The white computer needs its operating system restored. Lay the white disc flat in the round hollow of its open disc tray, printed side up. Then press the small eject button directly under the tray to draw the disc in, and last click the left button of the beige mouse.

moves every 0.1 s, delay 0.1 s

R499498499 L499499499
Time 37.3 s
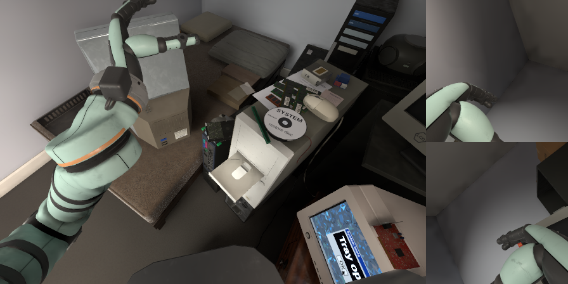C556 R623539289435500576571464560080t513490603i518589604m503590605e605610215 L486538324574488566566527430081t513510603i518411604m503411605e426609268

R499499500500500499500
R498501507500501497500e501499500 L499498498
R495506519499502494500e503497499
R491512530497502490500e506495498
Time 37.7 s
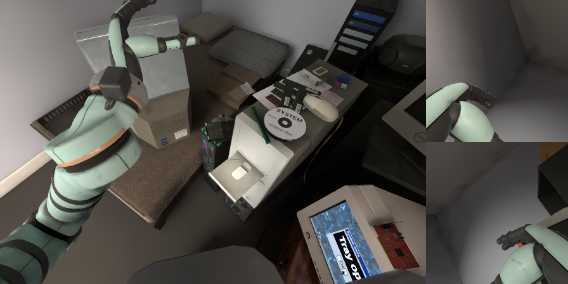C556 R622540294437503577570461560080t513490603i518589604m503590605e606609215 L486537324574488566566527430081t513510603i518411604m503411605e426609268

R487519540497503485500e508492498
R481527547497503480500e509491497
R472536548497502475500e509489497
R463543545499501470500e510488496
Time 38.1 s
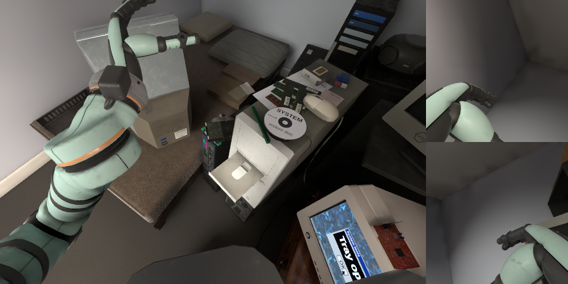C556 R614554314443525578558445560080t513490603i518589604m503590605e609606214 L486537324574488566566527430081t513510603i518411604m503411605e426609268

R455549538501499468500e510487495
R447553528502496467500e510487495
R442553515504494467500e509487494
R442551503506491470500e508487493
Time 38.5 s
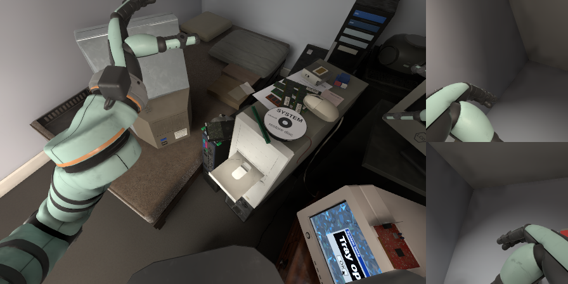C556 R592578327458547578522422558080t513490603i518589604m503590605e613601212 L486537324574488566566527430081t513510603i518411604m503411605e426609268

R443545492507489474500e508487494
R448538484508489478500
R457529481507490483500 L499499499
R467520483506492489500
